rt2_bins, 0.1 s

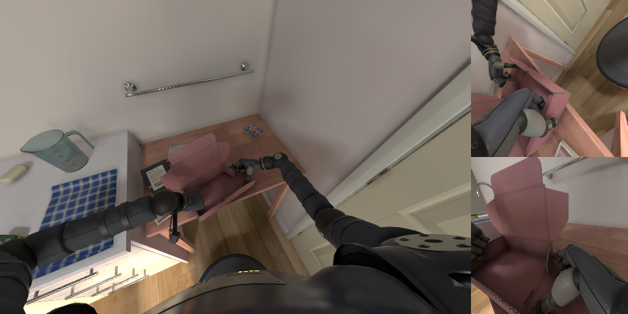R 517 -87 28, -32 66 -68, 81 56 17, 71, tips 15 -12 123, 14 104 124, 7 43 75, -10 41 66, -21 39 60. L 393 126 38, 28 33 -90, -17 94 29, 0, tips 19 -42 124, 16 -61 124, 6 -46 62, -11 -43 56, -22 -42 51. Base. Head -10 52. Camera 124 -13 691, 61 -11 -79, -17 -98 0

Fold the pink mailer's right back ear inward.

0 124 127 128 129 128 124 67 128 128 128 128 128 128 128 128 128 128 128 128 128 128 128 128 128 128 128 128 128 255 128 128 128 128 128 128 128 128 128 128 128 128 128 128 128 128 128 128 128 128
